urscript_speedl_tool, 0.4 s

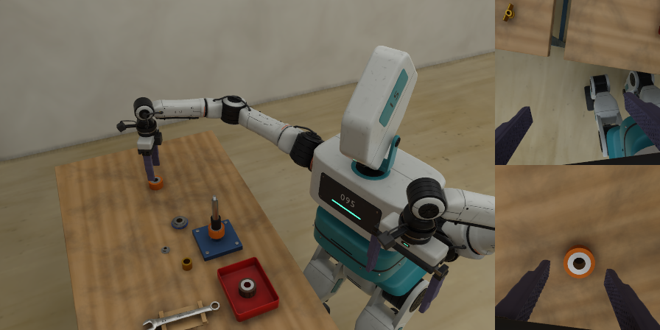R -342 1048 1275, 0 100 0, 5 0 100, 76. L 327 829 611, 0 100 0, -65 0 76, 128. Base. Camera 1129, 0 63 78, 100 0 0

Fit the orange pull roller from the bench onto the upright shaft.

speedl(in_tool([0.002, 0.006, 0.097, 0.00, 0.00, 0.00]), a=5) # right
rq_move(104) # right
speedl(in_tool([0.000, 0.000, 0.000, 0.00, 0.00, 0.00]), a=5) # left
rq_move(0) # left
set_base([0.000, 0.000, 0.000])
